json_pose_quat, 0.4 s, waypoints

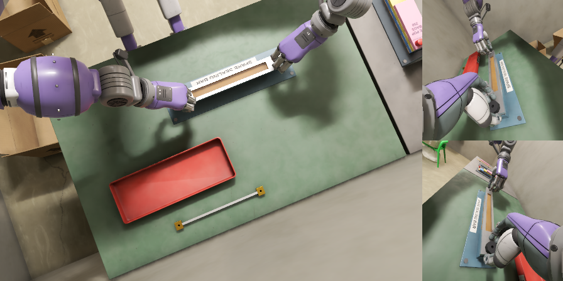R 440 -14 70, 0 -1 -100, 36 93 -1, 34, tips 15 22 124, 22 71 126, 4 71 125, -13 72 122. L 440 306 71, 0 0 -100, -25 97 0, 33, tips 15 -23 124, 21 -71 125, 4 -71 125, -12 -72 122. Base. Camera 649 -2 933, -8 4 -100, 38 92 1
{"right": {"position": [0.440, -0.014, 0.070], "rotation": [0.001, 0.183, 0.983, -0.006], "gripper": 0.034, "thumb": [0.015, 0.022, 0.124], "index": [0.022, 0.071, 0.126], "middle": [0.004, 0.071, 0.125], "ring": [-0.013, 0.072, 0.122]}, "left": {"position": [0.440, 0.306, 0.071], "rotation": [0.000, 0.127, -0.992, -0.001], "gripper": 0.033, "thumb": [0.015, -0.023, 0.124], "index": [0.021, -0.071, 0.125], "middle": [0.004, -0.071, 0.125], "ring": [-0.012, -0.072, 0.122]}, "base": [0.000, 0.000, 0.000]}

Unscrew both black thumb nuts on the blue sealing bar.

{"right": {"position": [0.441, -0.012, 0.071], "rotation": [0.000, 0.458, 0.889, -0.004]}, "left": {"position": [0.440, 0.306, 0.072], "rotation": [-0.001, -0.161, -0.987, -0.001]}}
